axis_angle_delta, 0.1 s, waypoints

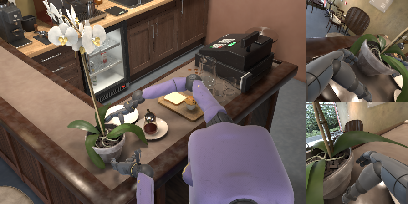R 547 -400 80, 16 70 -70, 96 -26 -4, 83, tips 17 -11 104, 26 92 107, 7 92 107. L 480 -176 86, -1 -92 -38, -95 -10 28, 83, tips 17 11 104, 26 -92 107, 7 -92 107. Camera 334 962 1237, 1 -81 -59, -100 1 -2

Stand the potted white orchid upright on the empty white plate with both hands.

right position: 0.5 0.8 -0.2; rotation: -0.12 0.80 0.59 0.1; thumb: 0.0 0.0 0.0; index: 0.0 0.0 0.0; middle: 0.0 0.0 0.0
left position: 0.7 -0.8 -1.1; rotation: -0.97 0.12 0.22 3.2
